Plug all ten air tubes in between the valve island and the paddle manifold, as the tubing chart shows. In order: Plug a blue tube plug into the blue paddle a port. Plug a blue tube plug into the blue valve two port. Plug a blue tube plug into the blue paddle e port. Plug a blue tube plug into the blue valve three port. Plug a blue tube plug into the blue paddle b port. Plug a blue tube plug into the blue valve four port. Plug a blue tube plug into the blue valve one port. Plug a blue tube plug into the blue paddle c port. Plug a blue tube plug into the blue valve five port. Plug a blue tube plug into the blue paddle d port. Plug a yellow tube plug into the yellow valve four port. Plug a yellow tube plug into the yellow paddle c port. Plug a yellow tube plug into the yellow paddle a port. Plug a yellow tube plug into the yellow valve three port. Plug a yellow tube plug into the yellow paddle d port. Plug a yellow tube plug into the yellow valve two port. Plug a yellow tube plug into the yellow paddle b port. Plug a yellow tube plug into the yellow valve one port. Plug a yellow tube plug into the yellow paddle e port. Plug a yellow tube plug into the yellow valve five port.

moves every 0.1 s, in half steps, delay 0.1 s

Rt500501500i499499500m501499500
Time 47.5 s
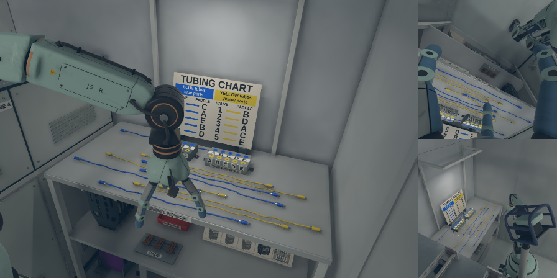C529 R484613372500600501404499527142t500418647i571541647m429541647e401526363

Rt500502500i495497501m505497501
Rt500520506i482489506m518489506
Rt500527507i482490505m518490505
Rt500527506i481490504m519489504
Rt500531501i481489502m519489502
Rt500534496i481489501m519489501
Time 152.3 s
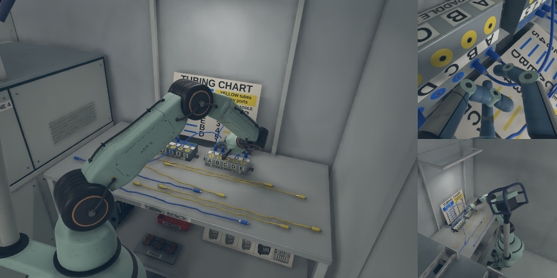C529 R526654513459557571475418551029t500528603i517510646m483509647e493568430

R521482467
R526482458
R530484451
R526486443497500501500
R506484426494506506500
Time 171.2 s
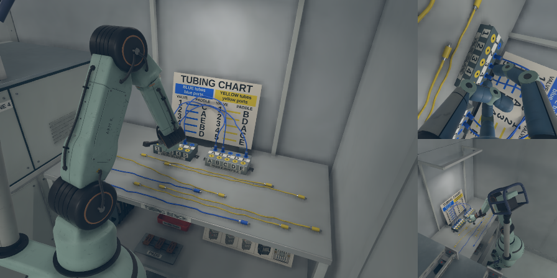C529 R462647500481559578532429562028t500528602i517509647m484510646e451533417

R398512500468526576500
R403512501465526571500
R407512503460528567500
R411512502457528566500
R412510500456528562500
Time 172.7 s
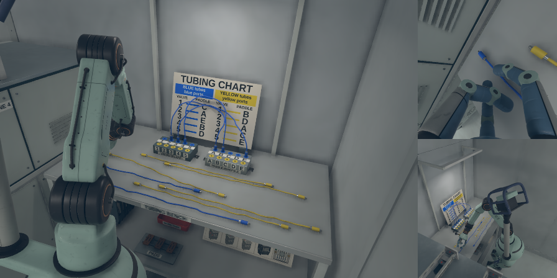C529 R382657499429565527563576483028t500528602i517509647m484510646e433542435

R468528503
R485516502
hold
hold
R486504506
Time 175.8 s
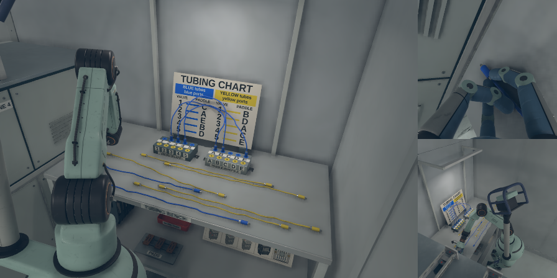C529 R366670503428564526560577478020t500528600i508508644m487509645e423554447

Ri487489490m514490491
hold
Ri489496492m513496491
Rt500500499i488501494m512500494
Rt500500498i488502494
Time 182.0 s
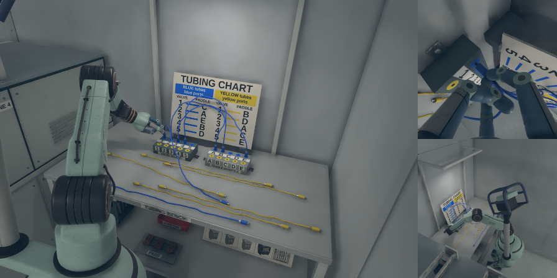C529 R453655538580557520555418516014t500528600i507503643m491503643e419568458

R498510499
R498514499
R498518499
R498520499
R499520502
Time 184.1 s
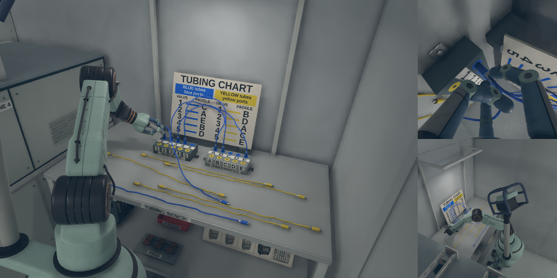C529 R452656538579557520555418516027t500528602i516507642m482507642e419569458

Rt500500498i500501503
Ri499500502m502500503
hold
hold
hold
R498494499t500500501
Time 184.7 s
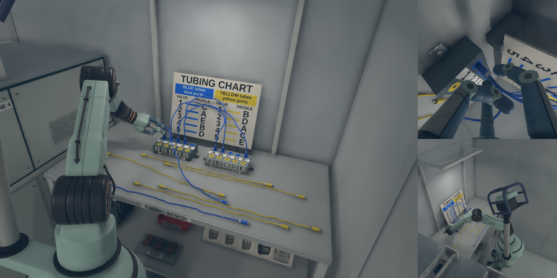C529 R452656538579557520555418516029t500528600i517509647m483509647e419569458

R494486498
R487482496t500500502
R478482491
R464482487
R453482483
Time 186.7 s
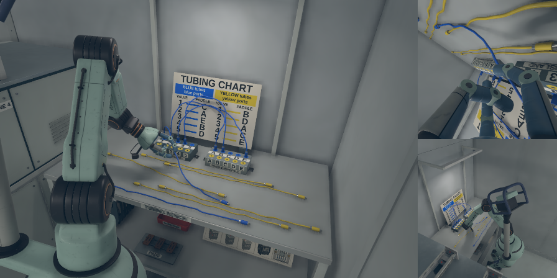C529 R472651484579562497491517598029t500528602i517509647m483509647e430543436

R579510426422462514500
R581510422426464517500
R586512420427466519500
R582512423438472518500
R579514428447480517500
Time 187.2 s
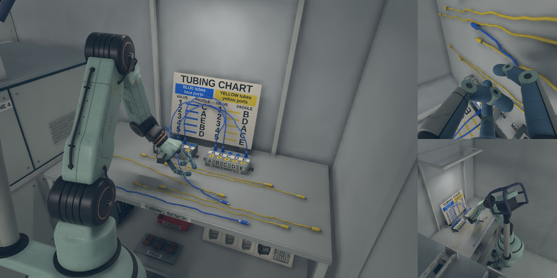C529 R494655463573565478455570556029t500528602i517509647m483509647e441540432

R570518436457488516500
R558524449471496512500
R540526466484500505500
R525526480
R511516491498502499500
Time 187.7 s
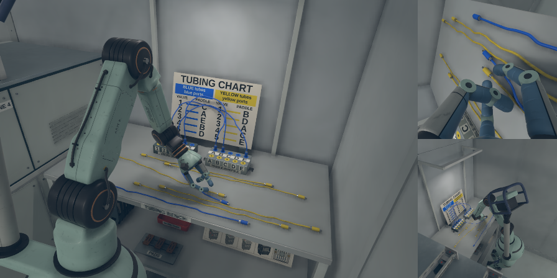C529 R510661448568565465443576530028t500528602i517509647m483509647e452544433

R503506499
hold
R500500500
R503500499
R513502493
R525506487
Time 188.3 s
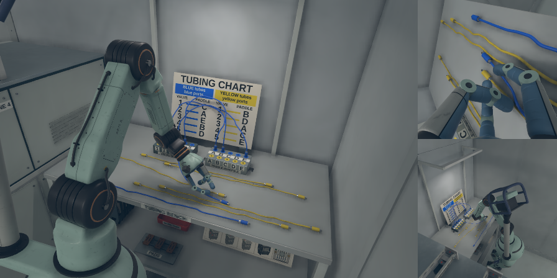C529 R511662448568564464443577530029t500528602i517509647m483509647e453544434

R536510480
R540512479
R538514480500502500500
R535514482
R525518487
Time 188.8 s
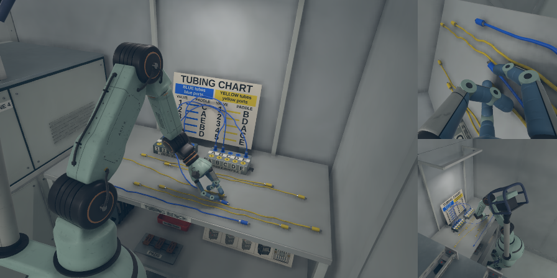C529 R520665443567564463444577531029t500528602i517509647m483509647e458546434

R514520490
R498512480
R484504470
R480500464m501502500
R480500464
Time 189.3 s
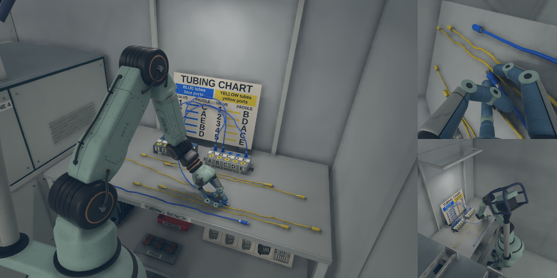C529 R522668438567564463444577531028t500528602i517509647m483509647e461547434

R478500462m500501500
R480500464
R488500479m500502499
R499500497
R511500518
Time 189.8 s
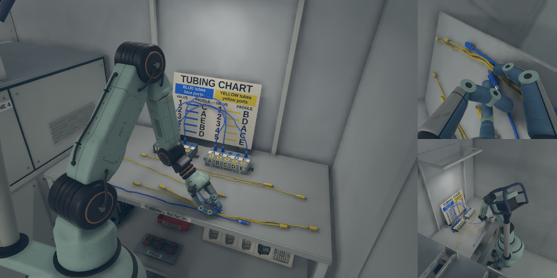C529 R517668429567564463444577531028t500528602i517509647m483509647e460545432

R520502536
R526500546m500499501
R522500544
R502500528
R481500513
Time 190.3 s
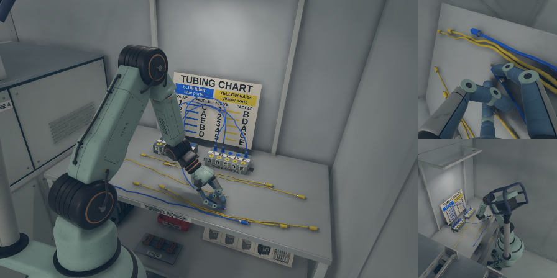C529 R522668438567564463444577531029t500528602i517509647m483510647e461548434

R482500503
R494500500
hold
hold
R503502499500520500500
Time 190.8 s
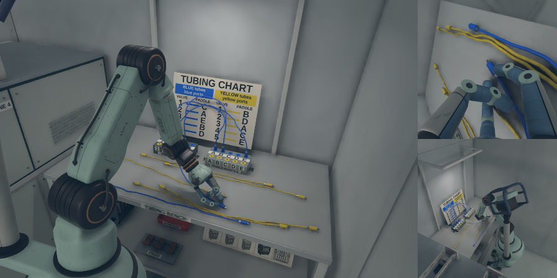C529 R519668439567564463444577531028t500528602i517509647m484510647e459548435

R503508497500536500500
R503514499500526500500
R501514498
R499510497
Ri500501500m499501500
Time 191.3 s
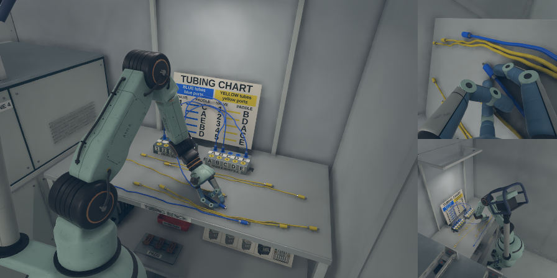C529 R519671439560564452450577540027t500528602i516508646m484508646e462552438

Ri501504501m499503500
R500504500i501506502m499506500
Ri502509503m499508501
Ri503511503m499510502
R502504501499500502500i504513504m498511503
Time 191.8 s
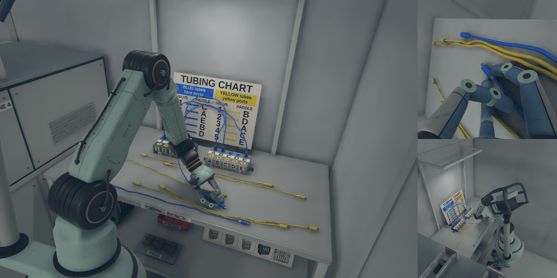C529 R519671439560564452450577541026t500528602i515507646m484508646e462552438

Ri490501500m510500500
Ri484494493m515494494
hold
Ri492498495m507499496
Ri492501497m507502498
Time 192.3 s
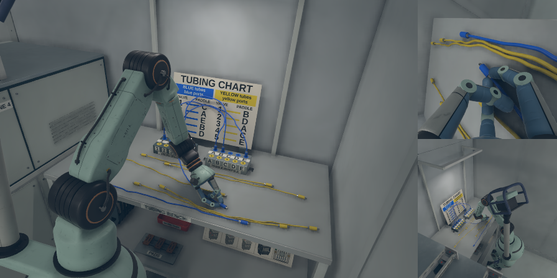C529 R519671439559564452450576540017t500528602i509505645m490505645e462552439

Ri491501497
Rt500500499i491500497m506502498
hold
hold
hold
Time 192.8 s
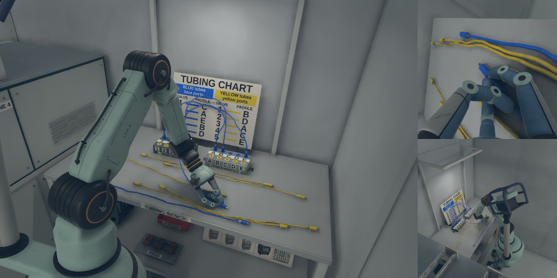C529 R519671439559564452450576540018t500528601i509505645m489506645e462552438

Ri490494495m510494497
Ri485491490m515491490
hold
Rt500500501i486496491m514496490
Ri487500493m513500493
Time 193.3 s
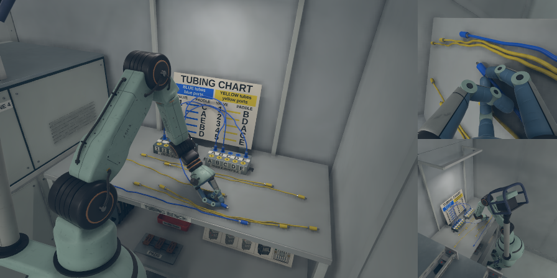C529 R519671439559564452450576540015t500528601i508499643m490500643e462552439

hold
Rt500500499i487501494
hold
hold
hold
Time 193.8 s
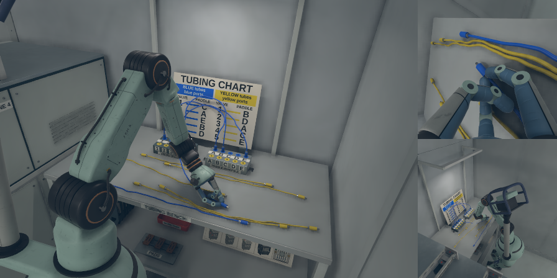C529 R520671439559564452450576540015t500528601i508500644m490501643e462552439

R499478502
R501452504503502499500
R500424513513510493500
R501402523524520489500
R501388536536528486500
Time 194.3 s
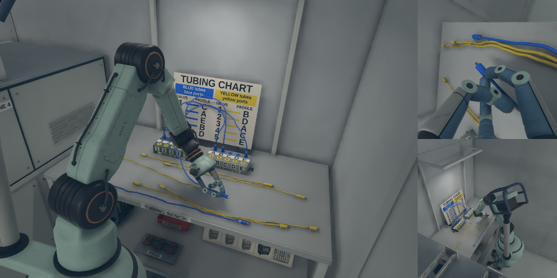C529 R520656442559567454457574551015t500528601i508500644m490501643e457542429

R502380547545536484500
R502382555552542487500
R504384562555544492500
R507388567556546496500
R509392574556546501500
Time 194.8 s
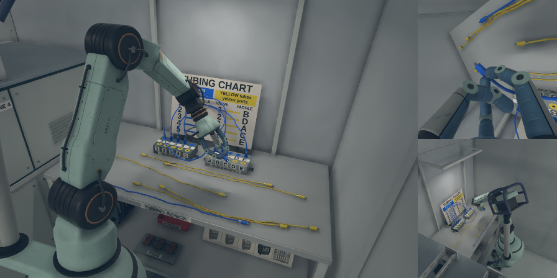C529 R520627456551579467487545588015t500528601i508500644m490501643e449532415

R508396582555546506500
R509404585551544512500
R511410591548542515500
R512418596544538520500
R514426603540528521500
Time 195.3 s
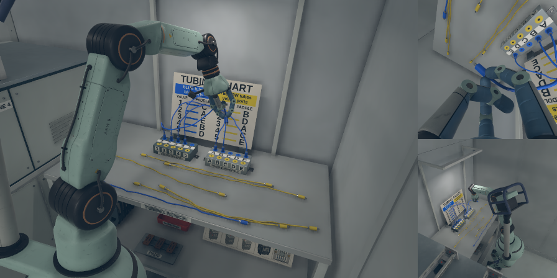C529 R521600481533594491527500596015t500528601i508500644m490502643e451532414

R516434610538522518500
R517448614537514516500
R518464617536508513500
R525496608529502509500
R529536589518498503500
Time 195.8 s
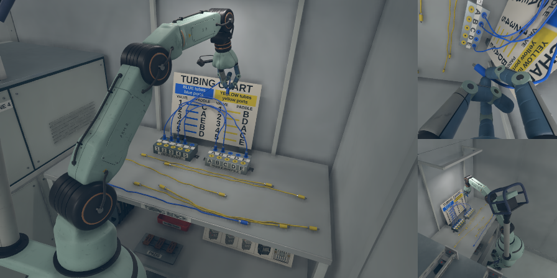C529 R524584512517596520544475586014t500528601i508501643m491502643e464545429

R528582544508498500500
R523616499
R518626470503500499500
R514626462504496499500
R510614468512480502500
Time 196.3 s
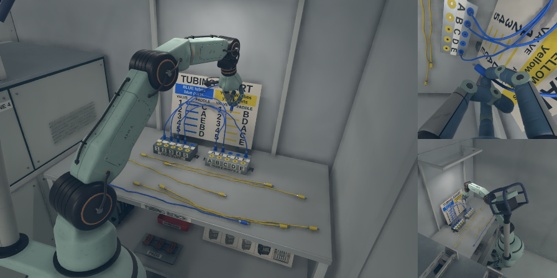C529 R531610517516595526543470585014t500528601i508501643m491502643e468550433

R505588476524466503500
R504562480530460505500
R505544483530458505500
R505540489530458503500
R505540491532456504500
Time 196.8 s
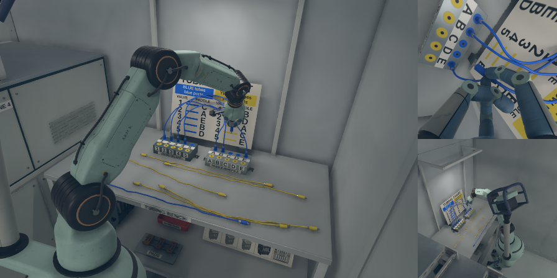C529 R532629512500586551516450585014t500528601i508501643m491502643e471546425

R504544493536450507500
R504550493540444506500
R508560496542444507500
R506566500540448506500
R505560504526466504500t500500501
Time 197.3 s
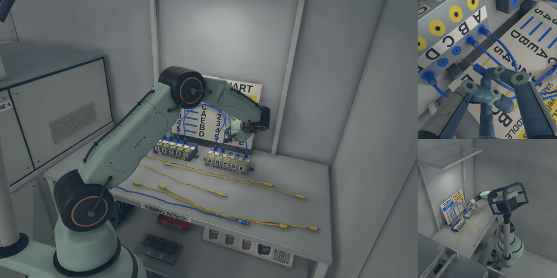C529 R533642511467564570483423562013t500528601i507501643m492502643e487558426

R503546505511486504500
R499524504504496501500t500500499
R499508502
hold
hold
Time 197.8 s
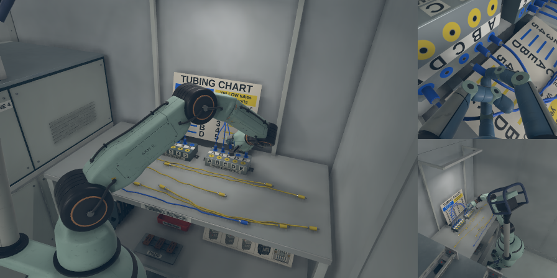C529 R533650512458557571478418553013t500528601i507501643m492502643e496571428

R500508500
R501514498
R501514498
R501512498
R500512500
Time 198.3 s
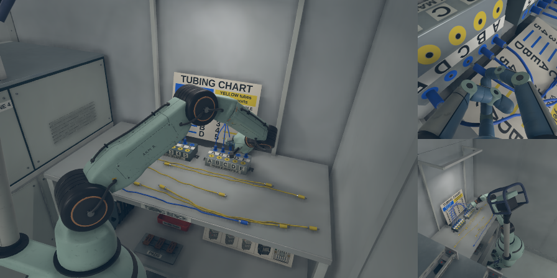C529 R533653512458557571478418553013t500528600i507501643m492502643e496572429

R500510500
R501506496501500498500
R505504491
R505502489501500498500
R503502490501500496500
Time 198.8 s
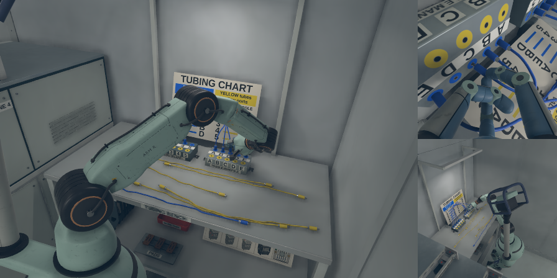C529 R534654511458557571477418552014t500528600i507502644m492503643e497572428

R502502494
hold
hold
hold
hold
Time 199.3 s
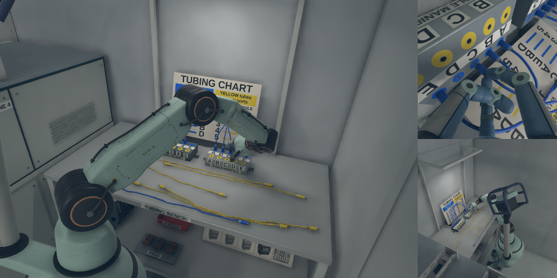C529 R534654510459557571476418552014t500528601i507502644m492504643e497572428

hold
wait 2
R502502501
R502504501
R503508499
R503514497
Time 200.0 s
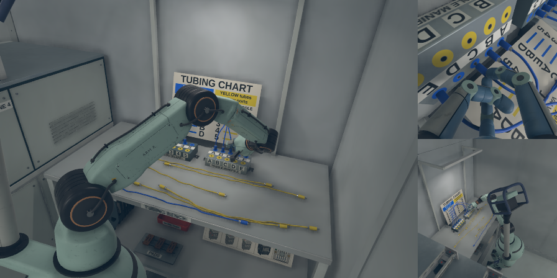C529 R534654510459557571476418552014t500528600i507502644m492504643e497572428

R503520499
R503522499t500500502
R500522500i488494493
R500518500i488493492m512492492
Rt500500498i488492492
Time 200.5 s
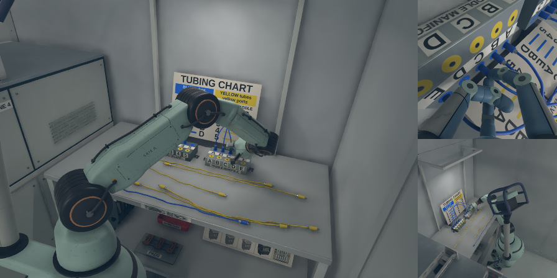C529 R535657509459557572476418551017t500528602i507507645m492507644e498574428

R499510502
R499500504m511491492
R498488506
R499488504
hold
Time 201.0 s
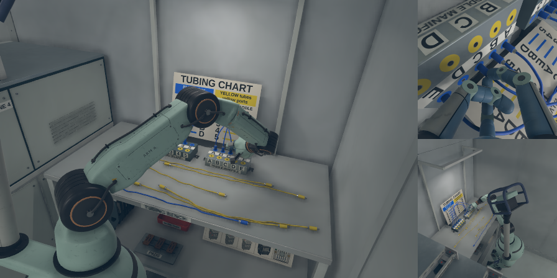C529 R534656510459557571476418552014t500528600i507502644m491503643e497573428

hold
hold
hold
Rt500500502i508505499m493504499
Rt500499500
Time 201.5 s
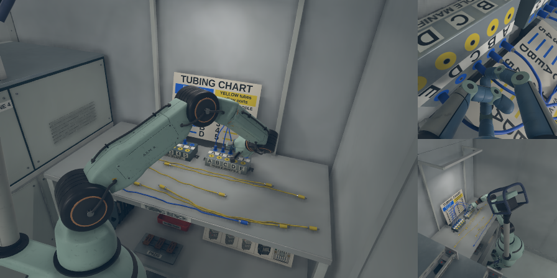C529 R534656510459557571476418552013t500528600i507500643m491501643e497572428

hold
Rt500500499i510507503m490507503
Ri505505504m495505504
Ri502504504m498504504
Rt500500501
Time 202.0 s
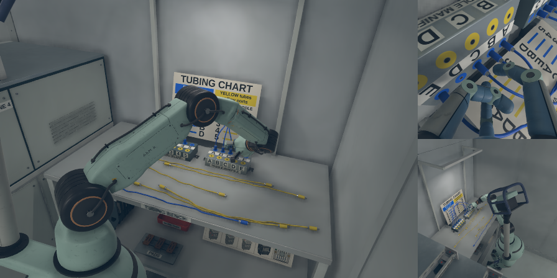C529 R534655510459557571476418552030t500528600i519509645m481508644e497572428

Ri498500501m502501502
Rt500500502
Ri499500500
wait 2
R500494500
R503486497
R508482488
